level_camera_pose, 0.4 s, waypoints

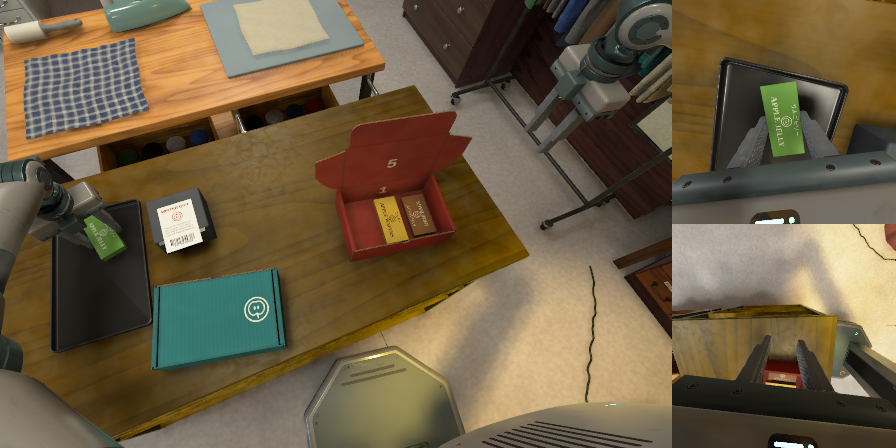R 449 540 460, 0 100 0, 22 0 -98, 44. L -510 763 314, -5 100 7, 77 0 63, 54. Base. Camera 781, 5 91 42, 100 -5 0
R612635365500600500522500402044 L373691328495600507577500563054 B500500500

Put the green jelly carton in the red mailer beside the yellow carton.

L373677329495600507577500563052
